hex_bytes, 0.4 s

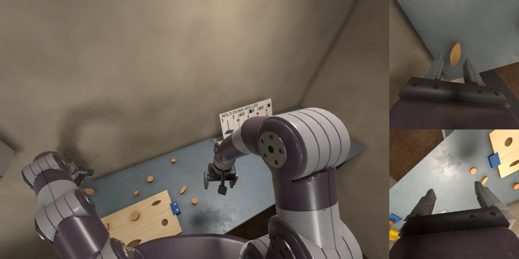R 100 611 310, 0 100 0, -100 0 -5, 94. L -580 795 390, 0 100 0, -11 0 -99, 48. Base. Camera 860, 0 69 72, 100 0 0

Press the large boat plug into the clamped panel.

8008008008008008000007E18169728198008177E0800800800
